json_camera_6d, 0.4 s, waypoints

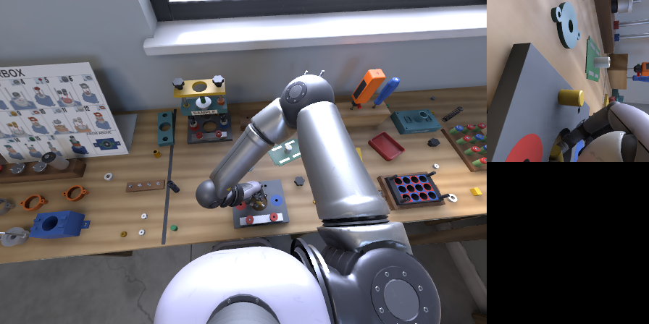R 49 128 610, 45 68 58, 61 -70 36, 3, tips 13 27 104, 14 49 106, 5 37 56, -8 34 51. Base. Head -6 63. Camera 615, 0 -45 -89
{"arm": {"position": [0.049, 0.128, 0.610], "rotation": [-0.653, -0.193, 0.733, 0.612, -0.704, 0.360], "gripper": 0.003, "thumb": [0.013, 0.027, 0.104], "index": [0.014, 0.049, 0.106], "middle": [0.005, 0.037, 0.056], "ring": [-0.008, 0.034, 0.051]}, "base": [0.000, 0.000, 0.000], "head": [-0.100, 1.098]}

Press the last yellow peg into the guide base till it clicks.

{"arm": {"position": [0.049, 0.119, 0.592], "rotation": [-0.653, -0.193, 0.733, 0.612, -0.704, 0.360], "gripper": 0.000, "thumb": [0.014, 0.031, 0.103], "index": [0.014, 0.045, 0.105], "middle": [0.005, 0.037, 0.056], "ring": [-0.008, 0.035, 0.049]}, "base": [0.000, 0.000, 0.000], "head": [-0.099, 1.096]}
